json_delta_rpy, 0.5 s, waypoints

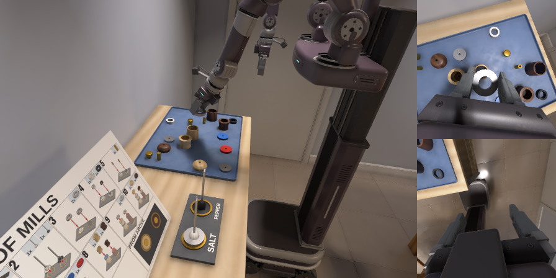R 265 -212 1064, 0 1 -100, 0 -100 -1, 94. L 506 155 981, 44 -25 -86, -49 -87 0, 49. Base. Camera 347 1103 1431, 9 -85 -52, -98 -16 8

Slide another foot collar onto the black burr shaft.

{"right": {"position": {"x": 0.2, "y": 0.2, "z": 0.3}}, "left": {"position": {"x": -36.6, "y": 172.6, "z": 49.9}, "rotation": {"roll": 0.2, "pitch": 0.4, "yaw": 17.7}, "grip": 0.41}}
